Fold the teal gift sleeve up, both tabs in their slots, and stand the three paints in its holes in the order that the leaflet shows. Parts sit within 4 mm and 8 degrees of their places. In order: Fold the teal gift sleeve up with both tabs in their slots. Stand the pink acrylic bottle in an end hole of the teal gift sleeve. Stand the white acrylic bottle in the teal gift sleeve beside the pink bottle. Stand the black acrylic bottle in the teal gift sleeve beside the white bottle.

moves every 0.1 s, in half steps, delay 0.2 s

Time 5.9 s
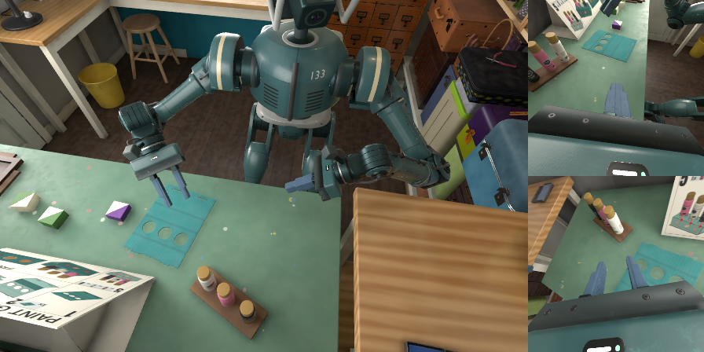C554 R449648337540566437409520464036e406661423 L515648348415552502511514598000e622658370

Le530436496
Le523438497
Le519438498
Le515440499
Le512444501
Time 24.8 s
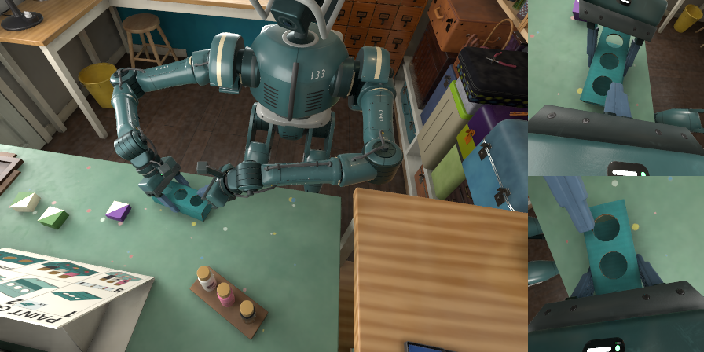C554 R441680358545586478461497408064e393637441 L455669358433570525536500593000e567625350

R500500500
hold
R500490500502500499500 L502498499
R499464498 L502478499
R498436494502498499500 L513462498500498500540
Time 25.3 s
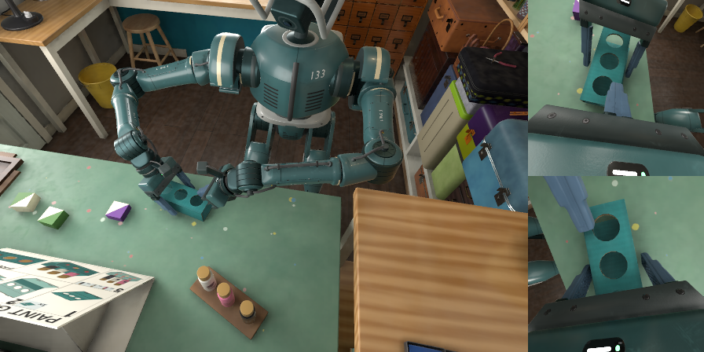C554 R441680358545587478461497408085e393637441 L455669358433570525536500593000e567625350

R499412491 L546464500500496500540
R495404482 L573476501501494502540
R488406460 L583482502501492502540
R487418439500506500460 L582484503501492502539e590476502
R505436422500518500460 L582484503501492502500
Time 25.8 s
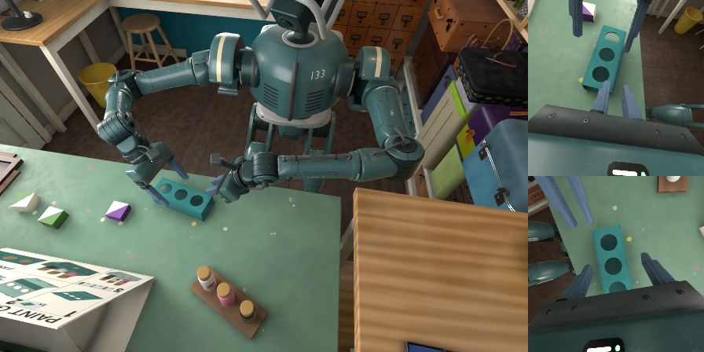C554 R440660354546586479462498407085e393636436 L466662358432570523532500595026e576620349

R526456417500528500460 L584484503501492502500
R541476422499534498465 L584484503501492502500
R549488426499538498500 L583484502501492502500
R551494432499540498500 L582484503501492502500
R551494432499540498500 L582484503500492500500
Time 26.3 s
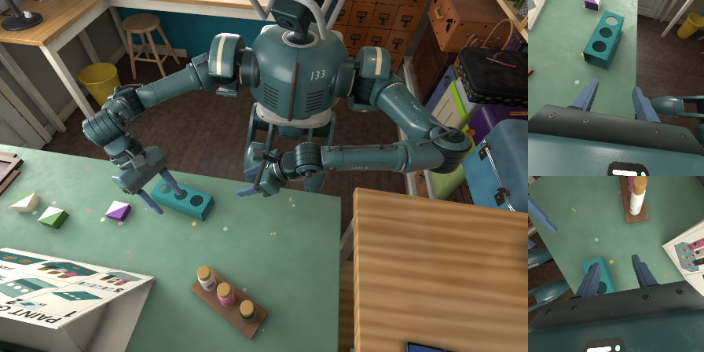C554 R445648335541586470444498417050e399636415 L488658359429568518525500597060e600616351

R552494431499540498500 L583484504500492500500e585494539
R551494432499540498500 L582484503501492502500e585494547
R551498432499540498500 L583484502501492502500
R551502432499538498500 L570486503501494502500
R551502432499538498500 L538492503
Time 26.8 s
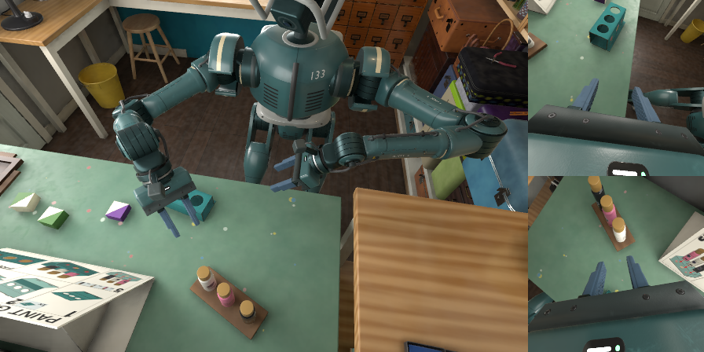C554 R458646316529586457418499443038e409635399 L510653359427567512517500599060e622614361

R551506432499540498500
R551512429499540498500 L499502498
R552514431499538498500
R552518431500538500500
R545518441500534500500
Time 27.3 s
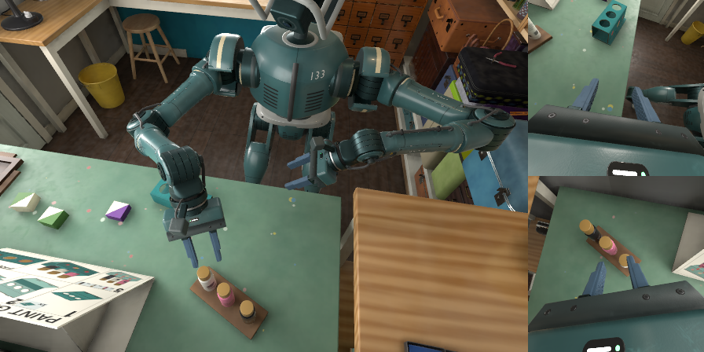C554 R472648298513585450403500475038e424632384 L517652360426567511515500599060e631616367

R526512468
R508504490497506499500
R497500499
hold
hold
